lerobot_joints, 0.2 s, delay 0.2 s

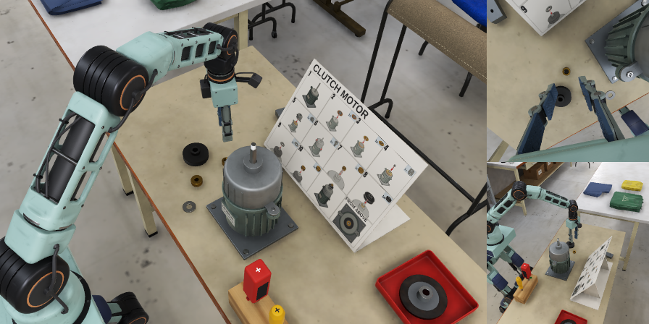R joints -20 43 8 76 -8 60 50, 574 246 162, 2 -1 -100, -35 -94 0, 46. Torso joints 307. Base. Camera 140 -520 1130, 33 52 -79, 84 -54 0
{"j1.pos": -19.9, "j2.pos": 43.0, "j3.pos": 8.1, "j4.pos": 76.3, "j5.pos": -7.8, "j6.pos": 60.2, "j7.pos": 50.1, "grip.pos": 34, "t1.pos": 306.8, "forward.pos": 0.0, "left.pos": 0.0, "turn_left.pos": 0.0}

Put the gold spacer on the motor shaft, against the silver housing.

{"j1.pos": -19.4, "j2.pos": 51.4, "j3.pos": 8.7, "j4.pos": 76.2, "j5.pos": -8.4, "j6.pos": 52.9, "j7.pos": 45.8, "grip.pos": 34, "t1.pos": 306.9, "forward.pos": 0.0, "left.pos": 0.0, "turn_left.pos": 0.0}
